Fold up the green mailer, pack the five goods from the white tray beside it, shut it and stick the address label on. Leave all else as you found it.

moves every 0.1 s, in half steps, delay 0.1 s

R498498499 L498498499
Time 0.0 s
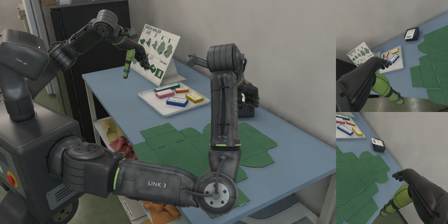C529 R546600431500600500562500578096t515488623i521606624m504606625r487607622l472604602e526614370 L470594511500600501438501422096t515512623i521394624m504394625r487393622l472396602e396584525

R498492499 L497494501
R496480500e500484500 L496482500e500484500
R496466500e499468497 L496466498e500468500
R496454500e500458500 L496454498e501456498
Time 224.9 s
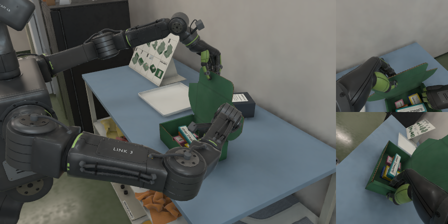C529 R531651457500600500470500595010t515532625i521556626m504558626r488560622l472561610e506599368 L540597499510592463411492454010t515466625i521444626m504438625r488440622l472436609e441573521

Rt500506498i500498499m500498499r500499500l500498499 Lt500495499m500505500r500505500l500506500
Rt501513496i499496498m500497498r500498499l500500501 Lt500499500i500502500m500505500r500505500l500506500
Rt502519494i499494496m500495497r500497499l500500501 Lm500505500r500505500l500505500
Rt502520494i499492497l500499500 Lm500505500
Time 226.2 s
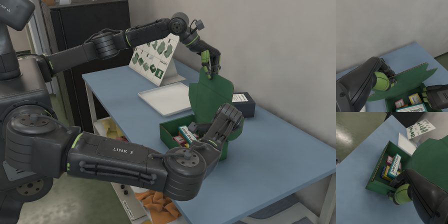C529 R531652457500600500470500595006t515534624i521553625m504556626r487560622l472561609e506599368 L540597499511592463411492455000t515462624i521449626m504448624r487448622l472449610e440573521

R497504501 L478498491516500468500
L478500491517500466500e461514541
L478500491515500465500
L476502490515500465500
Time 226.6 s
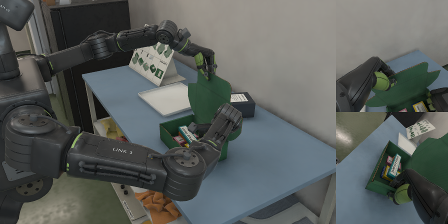C529 R531652457501600500470500595006t515534624i521553625m504556626r487559622l472561609e506600369 L537597498531591475412518455000t515461624i521448626m504448624r488449622l472449610e432576530

L477504488516500468500
L475506487516498468500
Rt503518494i500494497 L473508486517498466500
L472512485517500466500
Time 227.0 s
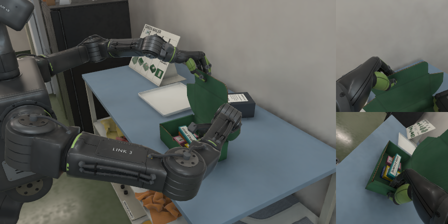C529 R531652457501600500470500595006t515534624i521553625m504556626r487559622l472561609e506600369 L533597496554583486420544459000t516461624i521448626m504448624r488449622l472449610e425582536

L472514485517500466500e479548510
L473516486517498466500e481550506
L475520487517498466500t500484494i499513495
L479526489517500466500
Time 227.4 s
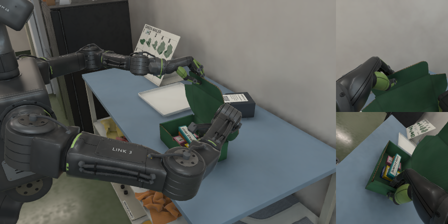C529 R531652457501600500470500595006t515534624i521553624m504556626r487559622l472561609e506600369 L527598493575566497437570467000t516461624i521447626m504448624r488450622l472449610e419594539

L482530491517500466500
L491534495516498468500
L511538505515498467500e496558482
L532544516515498472500
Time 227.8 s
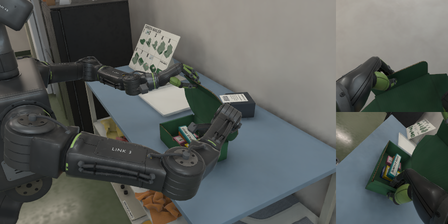C529 R531652457501600500470500595006t515534624i521553624m504556626r487559622l472561609e506600369 L524600491588548503454586477000t516460624i521447626m504447625r488449622l472449610e416604538

L546552524511498479500
L552552526506498488500t500485495m500504498r500505498l502503499
Rt504518494i499495498m500495497l501497499 L553552527504498493500
L550548525t501483494i499510496r501506497e525518472
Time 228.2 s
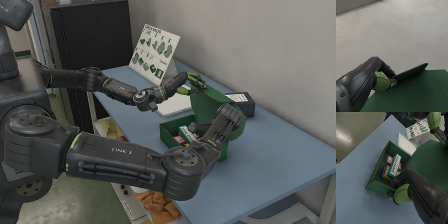C529 R531652457501600500470500595006t515534624i521553624m504556626r487559622l472561609e506600369 L534608496595530507471595486000t514462625i521449626m504447625r487447623l472449610e419614532

L540544523498500499500e523510478
L529538517497500501500
L515528510
Rl500498500
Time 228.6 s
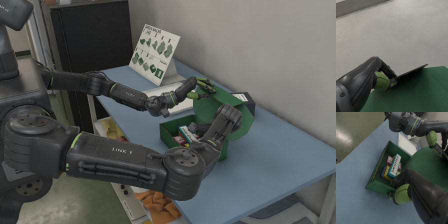C529 R531652457501600500470500595006t515534624i521553624m504556625r487559622l473561609e506600369 L542613500596527507474596487000t514462625i520448626m504446625r487445623l472448610e423615529

Ll501503499
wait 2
L499498502500500500500
hold
L499502502
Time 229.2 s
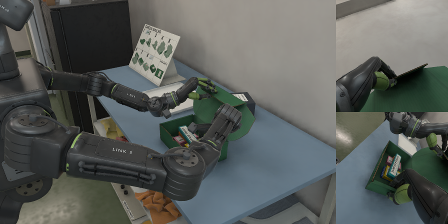C529 R531652457501600500470500595006t515534624i520553624m504556625r487559622l473561609e506600369 L542613500596526507475596489000t514462625i520448626m504447625r487446622l472449610e422615529

hold
L498498499500500500500i500509497r501506497l500502499
hold
hold
Rm500495498l499497499
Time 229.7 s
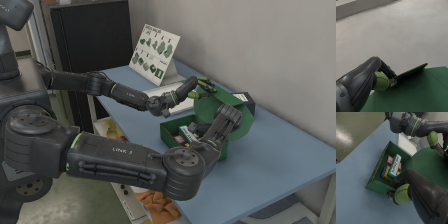C529 R531652457501600500470500595006t515534624i521553625m504556625r487559621l473561609e506600369 L541612499597525507476596490000t514462625i521449626m504447625r487447622l471449609e422615529

hold
R498502499t502509497i500498499m500498499r500499500l500499500 Lt501491497i500505498m500502499r500503499l500501500
R498498499t501500500i500500501m501500500r500500501l501500500 Lt500499500i500499500m500500501r500500501l500499500
R498496499t500498500i500502500m500502500r500502500l500502500 L486494502493498505500t500502500i500498500m500498500r500498500l500498500
Rt500496500i500504500m500504500r500504500l500503500 L455480500492496507500t500504500i500496500m500496500r500496500l500496500
R499474497501502503500t500490500i500516501m500512500r500512500l500506500 L426468505492498507500t500501499i500499500m500499499r500499499l500498500
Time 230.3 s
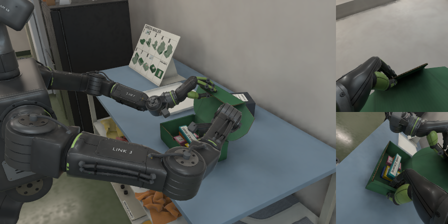C529 R531652457500600500470500595009t515532625i521554625m505557625r487560622l473561609e506600369 L540611499596527506474596488002t514463625i521447626m504446625r487445623l472447610e421615530

R499432493503506504500t500482500i500521500m500518500r500515500l499514501 L410466514487500512500t500503500i500498500m500497500r500498499l500498500e432474553
R505414487504514506500t500486500i500519500m500514500r500511500l500513500 L412470523482502518500t500513500i499483499m500486500r500489499l500480499e432460553
R509430473507522513500t500492500m500510500r500508499l500512500 L427474528477504524500t501520500i499477499m500477500r501476499l501473499
R514454464509528518500i500504500l500506499 L440476530473506527500i500481499m500482500r499479500l501478499
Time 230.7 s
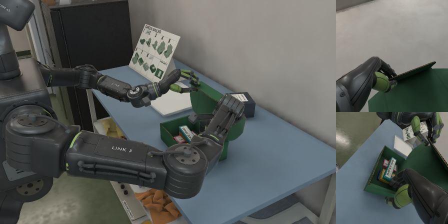C529 R532639455496600502477497597044t515516625i521576625m504575625r487575622l472576610e507594364 L521605502593537502464591477020t514471625i521437626m504436625r487437622l471435610e405607542

R517468462508532520500 L443478527473508527500i500490500r501487499l501489499
R516472463508532520500r500501500 L443478527473506527500t500503500r500498500l500498500
R515472463509530518500 L443478529473506527500i500499500l500501500
R515472463509530518500 L444478530473506527500r500502500
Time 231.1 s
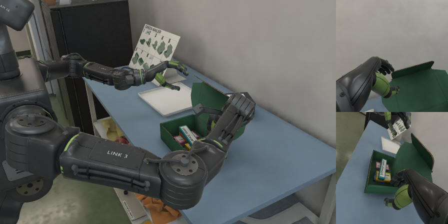C529 R535632448484598511501489599048t515515625i521578625m504578625r487578621l472580609e505594354 L508602507583554488446575462047t515485625i521422626m504422625r488420621l473418609e391596549

R515474463509532518500 L444480530471506526500l500501500
R514476464509532518500 L452484532471508526500
R516476468509532518500e486492461 L467492535473508527500
R519476476510530521500e490490472 L492502541473506527500
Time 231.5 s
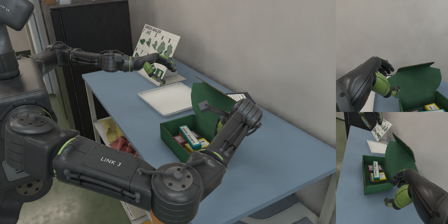C529 R538627440474594522526485595048t515515625i521578625m504578625r487578621l472580609e502593345 L497599513571564472431554452047t515484625i521422625m504422625r488422621l473420609e378586551

R523478482508530520500 L522516549473506527500
R525482490509530518500e499498493 L544526554474506525500e534462499
R524484501508528515500e498498495 L552530551475506523500e548464498
R524484506508526515500 L555528551477504522500e559484494
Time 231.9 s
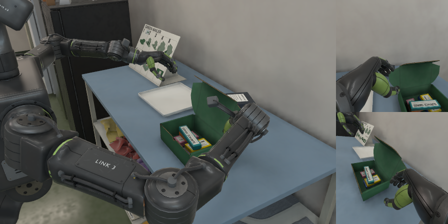C529 R543622438468589533546484587048t515515625i521578625m504578625r487578621l472580609e501592342 L501603522558569457422533447047t515484625i521422625m504422625r488422621l473420609e381580551

R528484512508528515500 L556528553477504522500e567518492
R529486517508528515500 L555532551477504522500e573534488
R530486520507528517500 L546530542479504519500e568532485
R532482521509530518500 L536520532484504514500
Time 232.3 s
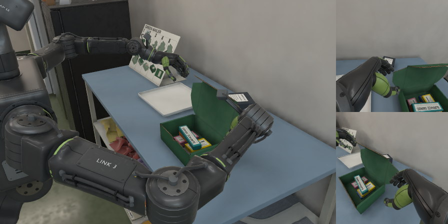C529 R549620441465583545564486575048t515515625i521578625m504578625r487578621l472580609e501591343 L513609533544569443416510447047t515484625i521422625m504422625r488422621l473420609e395582550

R532482521509532518500 L518510518491502509500
R532484521509532518500
R531482523509532518500
R531484523510530516500
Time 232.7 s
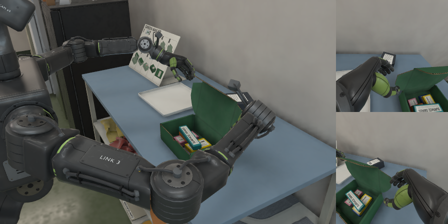C529 R557616447466573559583494555048t515515625i521578625m504578625r487578621l472580609e503590348 L518612537538567436414500448047t515484625i521422625m504422625r488422621l473420609e402584548

R527488518507526513500
R519490512506520510500
R511492505504510506500
R502496501
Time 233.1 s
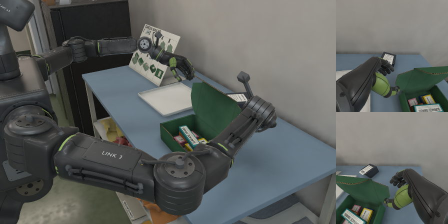C529 R563613451470567568592500540048t515515625i521578625m504578625r487578621l472580609e504589350 L518612537539567437415500448047t515484625i521422625m504422625r488422621l473420609e402584548

hold
hold
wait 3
R496500498
hold
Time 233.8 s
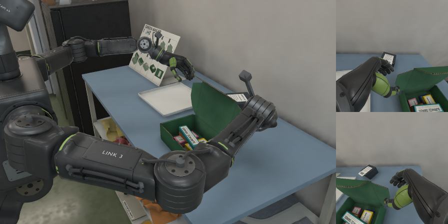C529 R563613451470567568592500540048t515515625i521578625m504578625r487578621l472580609e504589350 L518612537539567437415500448047t515484625i521422625m504422625r488422621l473420609e402584548

hold
hold
R497510514500504500500 L513510491
R498522530500506500500e507496522 L526524484
R498528539500506500500e507498526 L534532482
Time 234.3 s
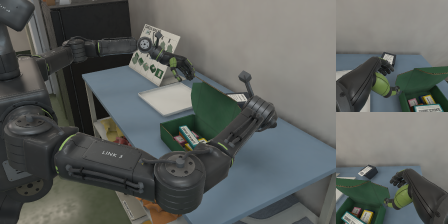C529 R562615453471567569592500539048t515515625i521578625m504578625r487578621l472580609e505589352 L520614536538567436415500448047t515484625i521422625m504422625r488422621l473420609e405586546

R498526535500506500500e507502526 L533528483500502500500
R497522528500506500500e504510522 L523522485
R497512519e504504518 L515512488
R495506509e502502510 L507506495
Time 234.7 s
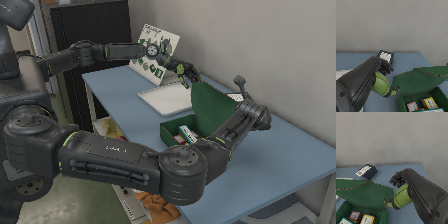C529 R563620460473567569594501535048t515515625i521578625m504578625r487578621l472580609e506590356 L526619533537567436414499449047t515484625i521422625m504422625r488422621l473420609e410588544

Re500506504
R498496499 L498496499
Rt500506500i500495500m500495500r500495500l500495500 Lt500495500i500505500m500504500r500505500l500506500
hold
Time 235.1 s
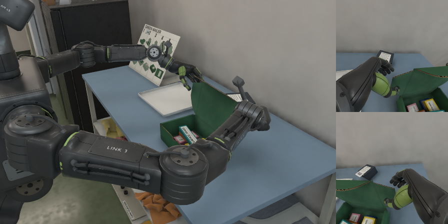C529 R562621461474567570594500535048t515515625i521578625m504578625r487578621l472580609e506590357 L527621532538567436414500449047t515484625i521422625m504422625r488422621l473420609e412588544

Ri500495500m500495500r500495500l500495500 Lt500495500i500505500m500504500r500505500l500505500
Rt500505500i500495500m500495500r500495500l500495500 Lt500495500i500505500m500504500r500505500l500505500
Rt500505500i500495500m500495500r500495500l500495500 Lt500495500i500505500m500504500r500505500l500505500
Rt500505500i500495500m500495500r500495500l500495500 Lt500495500i500505500m500504501r500505500l500505500
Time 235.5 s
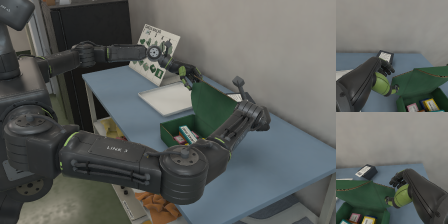C529 R562621461474567570594500535036t515521625i521572625m504572625r487572621l472574609e506590357 L527620532538567436414500449036t515479625i521428625m504427625r488428621l473426609e412588544

Rt500505500i500495500m500495500r500495500l500495500 Lt500495500i500505500m500504501r500505500l500505500
Rt500505500i500495500m500495500r500495500l500495500 Lt500495500i500505500m500505500r500505500l500505500
Rt500505500i500495500m500495500r500495500l500495500 Lt500494500i500505500m500506500r500505500l500505500
Rt500505500i500495500m500495500r500495500l500495500 Lt500495500i500505500m500506500r500505500l500505500
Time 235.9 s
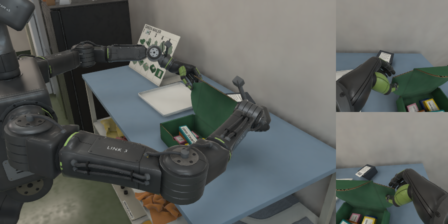C529 R562621461474567570594500535022t515528625i521565625m504565626r487565621l472567609e506590357 L527620532538567436414500449023t515472625i521435625m504433626r488435621l473434609e412588544

Rt500506500i500495500m500495500r500495500l500495500 Lt500495500i500505500m500505500r500505500l500505500
Rt500506500i500495500m500494500r500495500l500495500 Lt500494500i500505500m500506500r500505500l500505500
Rt500506500i500495500m500494500r500495500l500495500 Lt500494500i500505500m500506500r500505500l500505500
Rt500506500i500494500m500494500r500495500l500495500 Lt500494500i500506500m500506500r500505500l500505500
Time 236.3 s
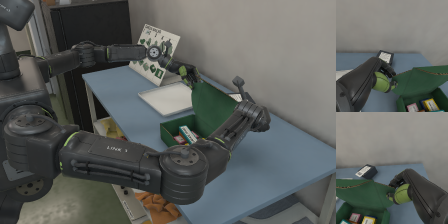C529 R562621461474567570594500535009t515535625i521559626m504558626r487559621l472561609e506590357 L527620532538567436414500449010t515466625i521441626m504440626r488441622l473440609e412588544

Rt500506500i500494500m500494500r500495500l500495500 Lt500493500i500506500m500506500r500505500l500505500
Rt500506500i500494500m500495500r500495500l500495500 Lt500493499i500506499m500506499r500505500l500505500
Rt500505498i500498499m500499499r500494500l500494500 Lt500495498i500502499m500501499r500506500l500505500
Rt500509496i500496497m500499498 Lt501492497i500504498m500500499
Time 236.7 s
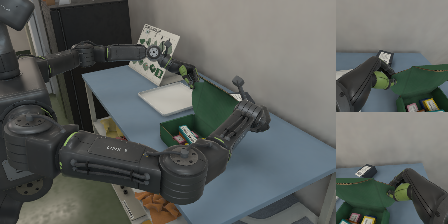C529 R563621461474567570594500535000t515538626i521554627m504553626r487553622l472555609e506590357 L527620532538567436414500449000t515462625i521446626m504447626r488447622l473446609e412588544

R497498501498504499500t501512495i500495497 L496498498501498498500t501489496i499505498
R494498499501516498500t501511496 L494496495499484497500t501490496i499506497m501501499
R486496497504528497500t501512496i500494498m500497499r501497499l500498500 L489494490499472497500t501490497i499508498m501503499r500501500l500501500
R481494497505532498500m500496499e493498478 L485492486500468496500t501491497i500508497e479466514
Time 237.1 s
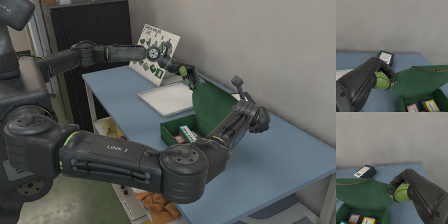C529 R562622461478567571595500530000t516540624i521554625m504553625r487551622l472551609e506589356 L527621532541567438417500445000t515460624i521445626m504446625r488451622l473449609e410587544

R480494499505530498500r501496498e497510492 L486492484498470495500r500501500e483486507
R483496503504532500500i499494498m500497499e497520496 L489496483497468496500m500504498e487506503
R482496504505534498500 L491496482497466496500
R479496505505536498500 L490494479496464494500
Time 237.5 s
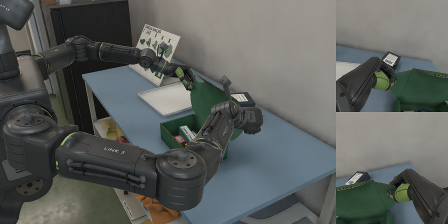C529 R560621460496565576600498507000t515540624i521554625m504553626r487552623l472549609e505589352 L525620531556565450432502427000t514460624i521445626m504446625r488452622l473449609e405583547

R477494506505538498500 L489492477496462494500
R474494507505538498500 L489494474499462493500
R469496509508536497500 L489494469499462493500
R459496510509536496500t503510497m500496498 L485494463499464493500t504492498i499509497m500505498e530518486
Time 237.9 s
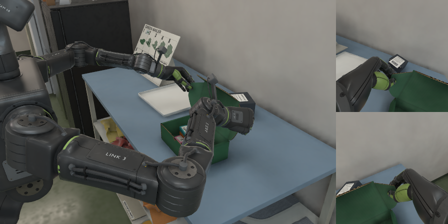C529 R556620460521562576597496477000t514540624i521554626m504553626r487552623l472549609e505596355 L522619528573562469458504409000t514459624i522445626m504445625r488452622l473449609e406591546

R444498514508534493500 L478496451500466491500r500501499
R435502518507530490500 L475500440502466487500
R431508521507528490500e502528566 L474506433502468487500
R430514523505526491500e500528570 L474512428504472488500r500498501
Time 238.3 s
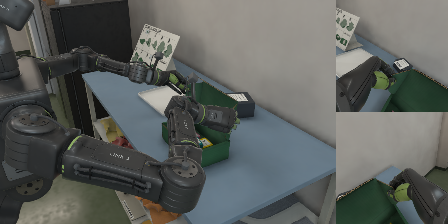C529 R546619462543555572588492454000t516540624i521557626m504552625r488548621l472549609e505602365 L518618519583556490483507402000t515460624i521445626m504447625r488453620l473449609e414596541

R431524521504522488500 L475522431508476488500i499508497m500502499r500499501e550560454
R433536513502514487500t499509497m501498499r500501500e483558547 L470532440510482489500e530582455
R439546500500504487500e470576519 L463544454510492489500t498489496m500499500e499588466
R448556492500498487500e464582495 L458554467510500489500e474586476
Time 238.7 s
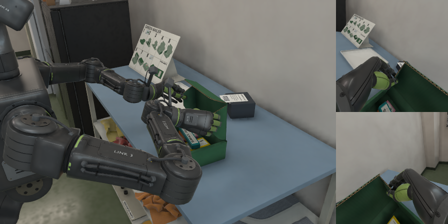C529 R535622464557548566580487441002t518540624i521560627m504554626r488548621l472549609e504609373 L513621508587548506499513401001t518462625i521442627m504448624r488452621l473449609e420605535

R455562486499496488500e459578479 L458560476509504491500t497490496m500501500r500501500e458582481
R465558485500494491500t497508497i499486496e458568472 L464558486507504495500e454572485
R481546484501494494500e464552468 L472546497505504496500e454554488
R491530487e472534475 L483530503504502497500t497491497e465536493
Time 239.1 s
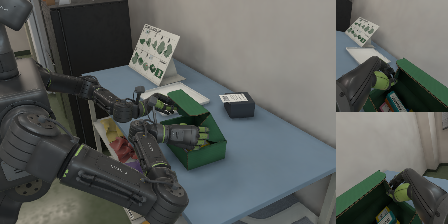C529 R527632460562541567578480441002t517541624i521561627m504554626r488549621l472549609e496624370 L504631504591540509501520402001t518461625i521441627m504449624r488453621l473449609e413622531

R496516494 L492516503
R497510501499498502500
hold
hold
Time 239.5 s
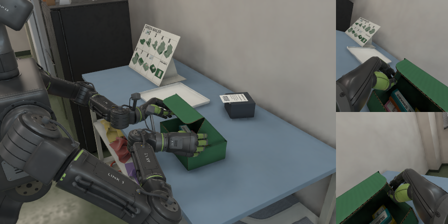C529 R526636458562538569578479441001t516540624i521559627m505554626r488549621l472549609e492628366 L502635504592538509500521402000t516460624i521442627m504449624r488453621l473449609e408626530

hold
Rt499507498i499489496r500501500
Rt500503499i500495498m500499499
Rt500499500i500501500m500501500 Lt497493498m500499500
Rt500497500i500503500m500503500r500502500l500503500
Rt500495500i500504500m500505500r500504500l499505500
Rt500489500i500509499m500513501r500511500l500518500
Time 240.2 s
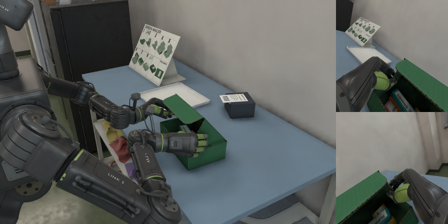C529 R526636458561539569579479442008t516537624i521563627m504556625r488551621l472552609e492629366 L502635504592538509500521402000t516460625i521442627m504449624r488453621l473449609e408626530

R498500499t499490500i500508498m500510500
Ri499505498r500509501
Ri499501498r500508501l500505500
Ri500498499l500502500
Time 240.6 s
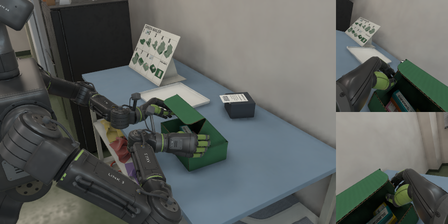C529 R526637458561539569579479442026t515528624i521571625m504566625r488562621l473567609e492629366 L502635504592538509500521402000t516460625i521442627m504448624r488453621l473449609e408626530

Ri500497499
Ri500496500 L498502499
R499498497t500496500i501500500m500504500r500504500l500504500
R482490477497496501500t500484500i500513500m500515500r500512500l500516500e490508475
R461478449494490504500t500473500i500529499m500527500r500527500l499524498e485504441
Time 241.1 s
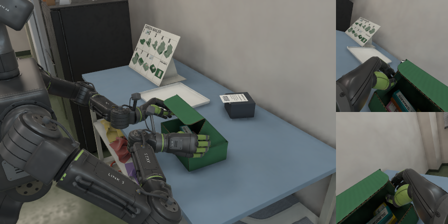C529 R525636458561540569579479442029t515526624i521570625m504568625r488568622l473571609e492629364 L502635504592539509500521402000t516460625i521442627m504448624r488453621l473449609e408626530

R463468441489482508500t500475500i500526500r500525500l499522497 Li500512496m500501500
R479462458485476512500i500515500m500515499l500513497
R490460475481472515500i500503501r500507499
R491460482479470514500i500499501
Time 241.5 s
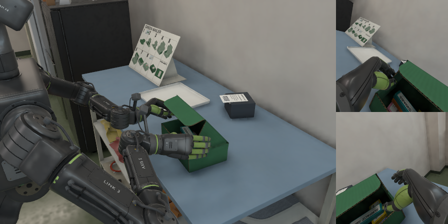C529 R519630448547550572588480456082t515499625i521597625m504594625r488595622l472596607e493622350 L502635504592539509500521402000t515460625i522443626m504448624r488453621l473449609e408626530

R493462483479468514500
R494462486481470515500t500502500i500498500m500497500r500497500l500498501
R497462492481470515500t500505500i500496500m500495501r500494500l500496502
R498464504481470515500e515440479
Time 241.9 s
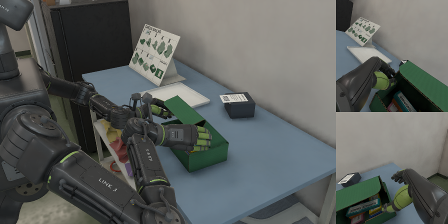C529 R517623445525565572597485480081t515499624i521595626m504594625r488595621l472596607e495610341 L502635504592539509500521402000t516461625i522444626m504449624r488453621l473449609e408626530

R504464518481470515500t500504500i500496500m500497500
R510466534481470515500i500499500m500499500
R513466545481470515500t500501500
R514466548481470515500t500503500i500499500m500499500
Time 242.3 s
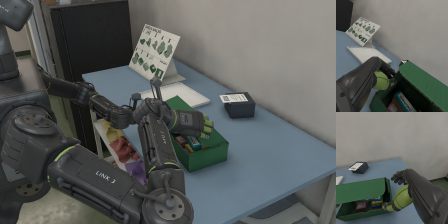C529 R518617449502576564600494504073t515503624i521592626m504590625r488591621l472593608e500600344 L502635504592539509500521402000t516461625i522444626m504449624r488453621l473449609e408626530

R514466548482470513500t500500499i500500499m499500500
R513468549482470513500t500499500i500498500
R515468550481470515500i500499500
R514470552479470514500t500499500
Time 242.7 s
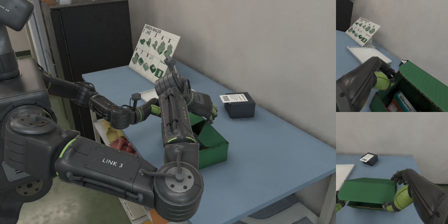C529 R520610460480584551596507526072t515504624i521591625m504590626r488591621l472593608e506593357 L502635504592539509500521402000t516461625i522444626m504449624r488453621l473449609e408626530

R506486564484474510500
R497512577489480508500 Lt499493497i498509496
R488538586493490505500e504500581 Lt499497499i499504499
R483552586t500504500i500498500m501498500r500497500l500496501e498512575 Lt500501500i500499500m500499500
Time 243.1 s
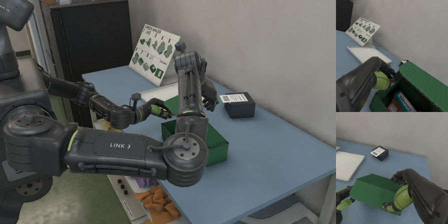C529 R521609472467587537590518540072t515503624i521590625m503590626r488591621l472593608e508591371 L502635504592539509500521402000t516461625i522444626m504449624r488453621l473449609e408626530

R482546561500500500500t500505501i500499500m501499500r500496500 Lt500503500i501497500m500497500r500497500l500497500
R484534528498500504500t500503500r500498500 Lt500504500i501496500m500495500r500495500l500495500
R491516504t500503500i500499500m500499500r500498500 L467492503t499512500i500489499m500487501r500484500l500486500e469514504
R495508497t500507500i500497500m500498500 L424484508t499510500i499491499r500485501e425528511
